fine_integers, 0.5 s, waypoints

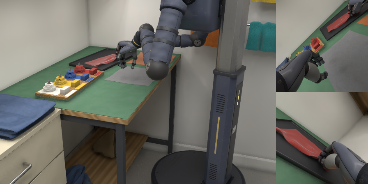R 650 -126 28, 47 5 -88, 88 9 48, 0, tips 15 45 123, 21 55 126, 4 52 125, -13 50 122, -28 51 110. L 364 164 87, 1 0 -100, -99 -13 -1, 29, tips 15 -25 124, 21 -69 125, 4 -69 125, -12 -69 122, -27 -72 109. Base. Camera -579 1457 596, 52 -76 -38, -83 -56 0
65035,-12589,2787,18517,20489,5154,0,1480,4520,12321,2116,5471,12649,373,5151,12545,-1270,5011,12215,-2834,5147,10985,36362,16355,8730,-23565,20609,-135,2888,1530,-2497,12407,2101,-6855,12526,414,-6914,12517,-1240,-6934,12166,-2717,-7156,10891,0,0,0

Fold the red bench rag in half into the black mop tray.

65033,-12583,2802,18519,20487,5159,2995,1514,2403,12401,2090,6867,12546,398,6933,12498,-1244,6934,12196,-2766,7089,10910,36382,16350,8731,-23566,20606,-137,2880,1526,-2505,12407,2104,-6872,12579,396,-6968,12557,-1238,-6938,12163,-2709,-7162,10888,1,0,1
